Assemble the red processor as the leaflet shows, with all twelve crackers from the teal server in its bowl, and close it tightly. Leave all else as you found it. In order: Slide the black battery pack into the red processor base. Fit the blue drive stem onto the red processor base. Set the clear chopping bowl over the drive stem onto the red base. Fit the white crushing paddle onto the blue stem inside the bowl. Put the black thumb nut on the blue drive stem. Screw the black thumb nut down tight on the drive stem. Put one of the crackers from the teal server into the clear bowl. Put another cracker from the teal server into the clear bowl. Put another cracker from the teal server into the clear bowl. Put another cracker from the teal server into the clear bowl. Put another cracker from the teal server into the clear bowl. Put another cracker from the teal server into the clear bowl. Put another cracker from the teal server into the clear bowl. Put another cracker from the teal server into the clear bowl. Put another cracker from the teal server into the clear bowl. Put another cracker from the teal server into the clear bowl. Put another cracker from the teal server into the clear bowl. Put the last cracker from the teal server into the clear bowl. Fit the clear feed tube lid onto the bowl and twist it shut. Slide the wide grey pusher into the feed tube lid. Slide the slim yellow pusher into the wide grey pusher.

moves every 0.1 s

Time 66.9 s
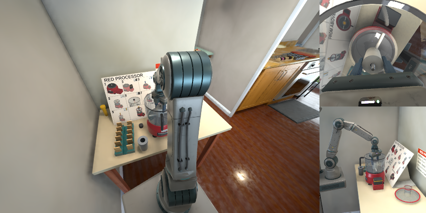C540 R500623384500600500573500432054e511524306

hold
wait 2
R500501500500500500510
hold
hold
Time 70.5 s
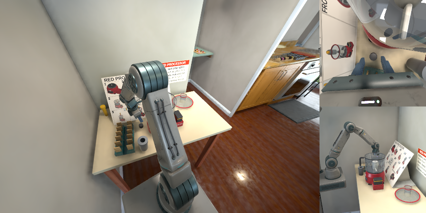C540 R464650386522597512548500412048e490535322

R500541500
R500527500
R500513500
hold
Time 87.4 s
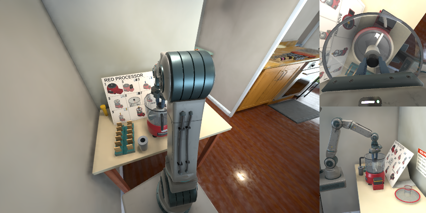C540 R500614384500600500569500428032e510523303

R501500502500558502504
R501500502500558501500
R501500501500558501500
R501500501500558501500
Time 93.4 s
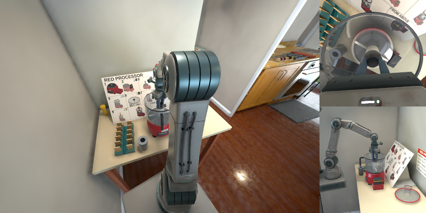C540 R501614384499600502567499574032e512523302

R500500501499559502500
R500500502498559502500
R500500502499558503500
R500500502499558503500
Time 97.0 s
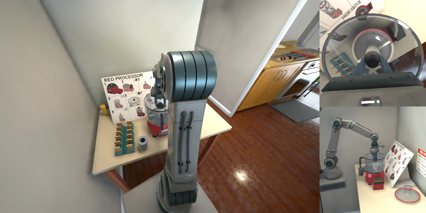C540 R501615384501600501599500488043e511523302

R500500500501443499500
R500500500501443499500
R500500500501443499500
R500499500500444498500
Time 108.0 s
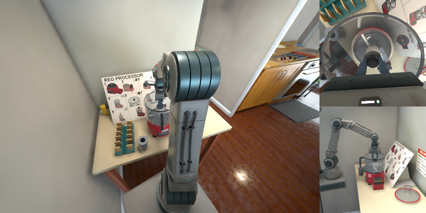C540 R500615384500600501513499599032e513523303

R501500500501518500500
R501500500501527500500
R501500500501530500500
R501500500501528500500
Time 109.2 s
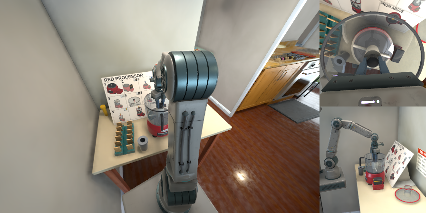C540 R500615384501600501576499565032e512523303

hold
R500500501501502500511
hold
hold
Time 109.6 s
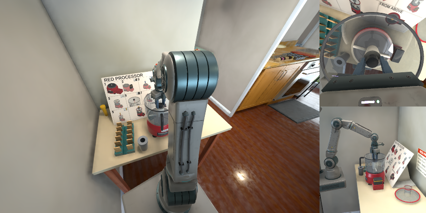C540 R500615384501600501577499564043e512523302

hold
hold
hold
R500490499
R498479497500501500500
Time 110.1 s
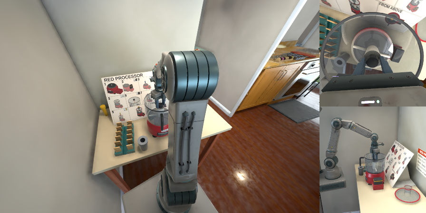C541 R501614384501600501577499563043e512523302

R492469491500503500500
R485465484499504500500
R477462476499506500500
R472461471500507500503
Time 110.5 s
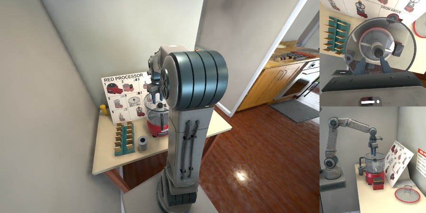C541 R495600378501600501581499559043e511521293

R466467465500507500500
R463477461499507500500
R460492459499507500500
R460506458499507501500
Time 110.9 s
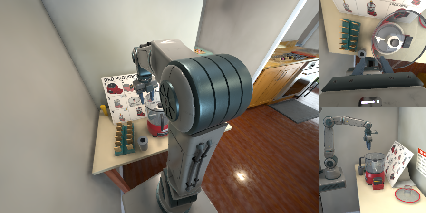C540 R480590363501600501587498550046e512520282

R462521461499507501500
R467533465499508501500
R472543471499508500500
R475548475499507500500
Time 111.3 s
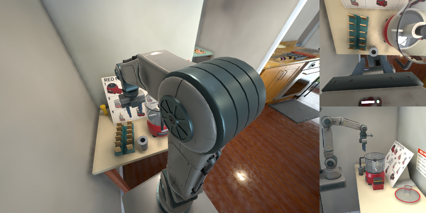C540 R466602349501600500591499540046e511520277

R479552479500507500500
R481554481500507501500
R484555483500507501500
R485556485499507501500
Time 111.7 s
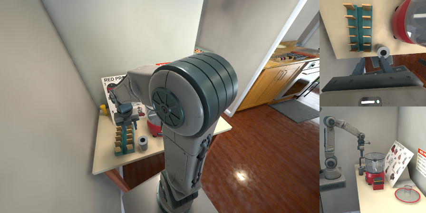C540 R458624341501600500595499531046e508520285

R486555487499507501500
R488552488500507500500
R492540491500505500500
R495527494500504501500
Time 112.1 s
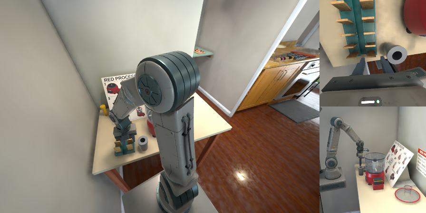C540 R453645336501600499597499523046e501523298

R498513498
hold
hold
R500499500
hold
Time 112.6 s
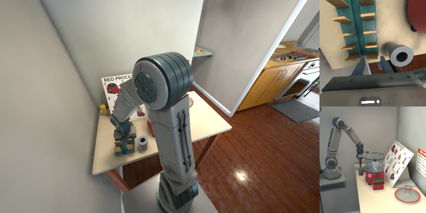C540 R452648335500600499598500521046e499524300

hold
R499507500
R499514500501499499500
R499515500
R500510500
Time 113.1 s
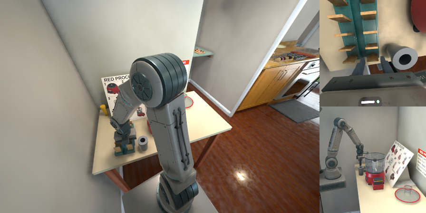C541 R452652335501600500598499522046e497525303

hold
hold
hold
R500500500500500500486
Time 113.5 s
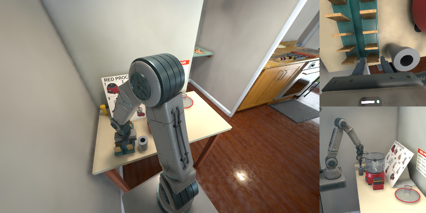C540 R452653335501600500598499521046e496525304

hold
hold
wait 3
R500485500
R500469500499501500500
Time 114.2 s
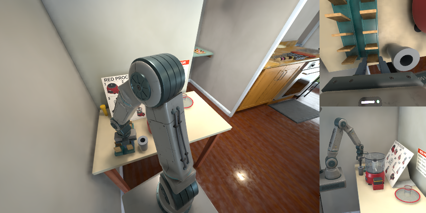C541 R452652335501600500598499522034e497525302

R500453499497505500500
R501446499495508499500
R502442501495509499500
R506442504495509500500
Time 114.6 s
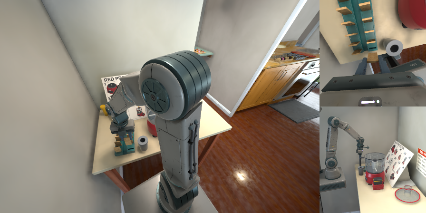C540 R452631335501600495599499512034e505521290

R514445510494510500500
R521449518494510499500
R527456525494509499500
R531461529494509500500
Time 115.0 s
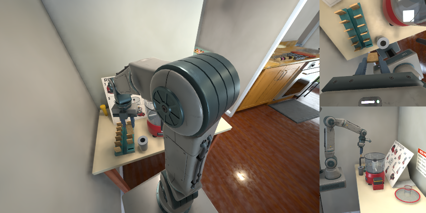C540 R460610342500599488600500499034e509520283

R534464531494510500500
R535465532494510500500
R535466532494510500500
R535466532494509501500
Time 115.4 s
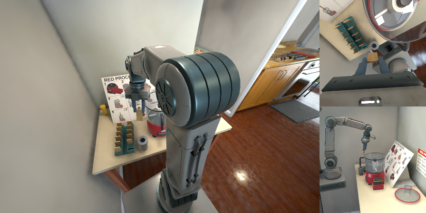C540 R474595354497598479599500485034e510520287

R535466532495509501500
R534469532495509501500
R532481531495509501500
R529497528495508501500
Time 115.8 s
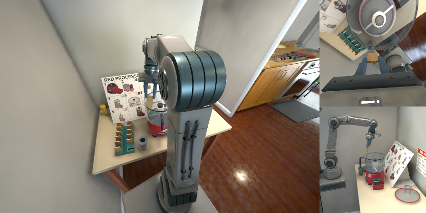C540 R488583367492596473596501473034e511522296

R522522521495508501500
R513542513495509501500
R505555505495509501500e505505519
R500558501496509502500
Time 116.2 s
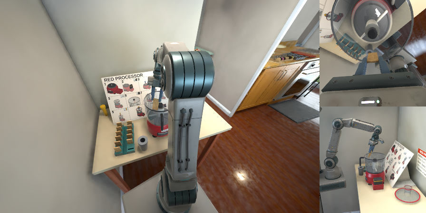C540 R494597373486593467592500461034e512524306

R499556500496509502500
R499552500496508502500
R499541500498506501500
R500528500
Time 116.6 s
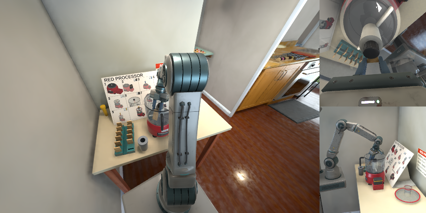C541 R494618372480591464587500451034e513527314

R499513499
R499504500500500500507
hold
hold
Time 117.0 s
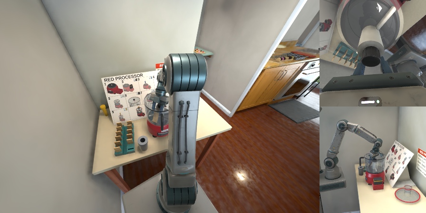C540 R494622372480591464587500451041e513527315

hold
hold
hold
hold
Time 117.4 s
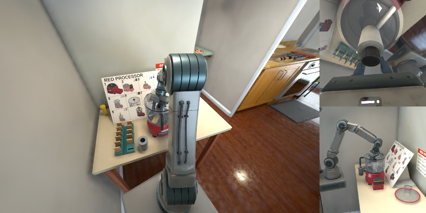C540 R494621372480591465587500451041e513527315

R500486499500499500500
R500471499501497500500
R500457497503495499500
R499451494504492498500
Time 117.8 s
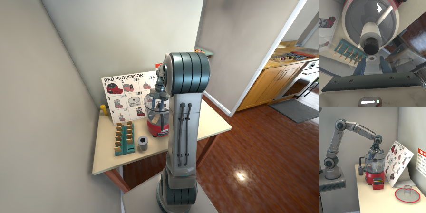C540 R494611372482592465589500454041e513526310

R496452485505491497500
R492460475505490498503
R488480463505490498500
R485501456505490498500
